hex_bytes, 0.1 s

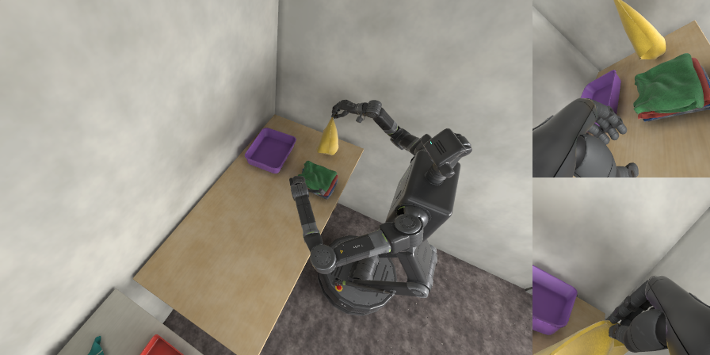R 388 1038 1219, -39 88 27, -72 -48 51, 0, tips 16 39 125, 23 53 127, 4 53 127, -13 47 122, -28 49 109. L 172 1180 805, 1 99 14, -7 14 -99, 41, tips 15 -19 124, 21 -75 125, 4 -74 125, -12 -75 122, -28 -77 109. Base. Camera 1383, 0 80 60, 100 0 0

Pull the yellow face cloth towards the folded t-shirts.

8298737837C980C7DDFFF80080080080080080080080080080080080080080080080080080080080080092D800800800800800800800800800800800800800800800800800800
